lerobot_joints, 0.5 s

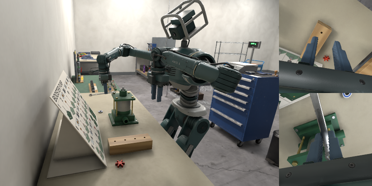R joints 101 23 -106 81 -74 83 -119, 508 -102 183, -8 0 -100, -11 -99 1, 13. L joints 95 73 -77 134 104 -102 -101, 310 271 252, -1 0 -100, -29 96 0, 31. Torso joints 428. Base. Camera 638 1021 523, -29 -91 -29, -95 29 4
{"right_j1.pos": 101.4, "right_j2.pos": 23.4, "right_j3.pos": -105.8, "right_j4.pos": 80.8, "right_j5.pos": -74.1, "right_j6.pos": 83.3, "right_j7.pos": -118.9, "right_grip.pos": 12, "left_j1.pos": 94.8, "left_j2.pos": 73.4, "left_j3.pos": -77.3, "left_j4.pos": 133.8, "left_j5.pos": 103.6, "left_j6.pos": -101.5, "left_j7.pos": -101.4, "left_grip.pos": 28, "t1.pos": 427.5, "forward.pos": 0.0, "left.pos": 0.0, "turn_left.pos": 0.0}

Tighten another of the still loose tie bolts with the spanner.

{"right_j1.pos": 104.3, "right_j2.pos": 16.2, "right_j3.pos": -108.8, "right_j4.pos": 78.4, "right_j5.pos": -77.0, "right_j6.pos": 90.1, "right_j7.pos": -114.3, "right_grip.pos": 0, "left_j1.pos": 94.9, "left_j2.pos": 73.3, "left_j3.pos": -77.3, "left_j4.pos": 133.9, "left_j5.pos": 103.6, "left_j6.pos": -101.6, "left_j7.pos": -101.2, "left_grip.pos": 28, "t1.pos": 427.6, "forward.pos": 0.0, "left.pos": 0.0, "turn_left.pos": 0.0}
